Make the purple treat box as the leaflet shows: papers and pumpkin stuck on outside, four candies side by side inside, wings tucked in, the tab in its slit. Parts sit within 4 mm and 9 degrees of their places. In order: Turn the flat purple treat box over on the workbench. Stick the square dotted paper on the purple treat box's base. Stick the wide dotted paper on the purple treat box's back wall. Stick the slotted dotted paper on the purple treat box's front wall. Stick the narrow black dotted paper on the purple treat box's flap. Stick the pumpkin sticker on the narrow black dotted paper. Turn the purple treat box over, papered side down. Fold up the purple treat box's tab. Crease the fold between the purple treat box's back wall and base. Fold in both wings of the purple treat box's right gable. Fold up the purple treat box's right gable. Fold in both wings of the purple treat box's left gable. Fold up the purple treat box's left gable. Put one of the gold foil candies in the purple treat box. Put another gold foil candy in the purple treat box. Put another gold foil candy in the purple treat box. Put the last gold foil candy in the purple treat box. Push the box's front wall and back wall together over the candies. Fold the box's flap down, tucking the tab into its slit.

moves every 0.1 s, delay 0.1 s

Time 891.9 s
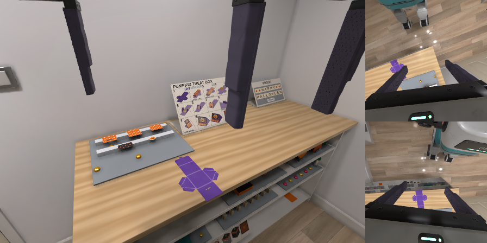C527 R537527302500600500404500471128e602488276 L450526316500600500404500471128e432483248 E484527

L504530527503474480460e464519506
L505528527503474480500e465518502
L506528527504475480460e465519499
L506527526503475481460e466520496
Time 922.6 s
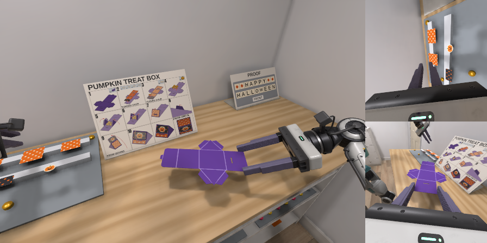C537 R563597331412542519521500598075e609593249 L397589367472567569525574438020e371539259 E515538

E582527
E547515
hold
hold
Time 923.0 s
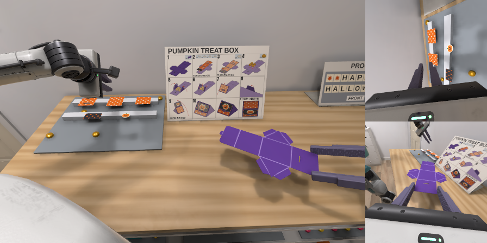C542 R589595312420542543548500588075e610591220 L439587392493567574506574433020e385537296 E531543

hold
hold
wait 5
R501518492498501497500
R502536485497502494500
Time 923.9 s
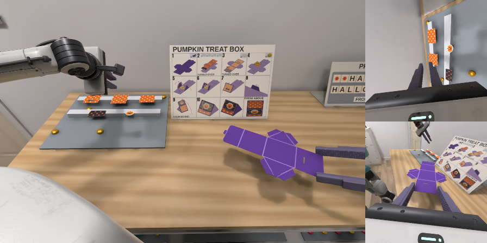C543 R590598310422545544549500587075e610592217 L440587393493567574506574433020e385537297 E531543

R502543483497502494500
R502542484496502494500
R501542489497501496500
R500540495
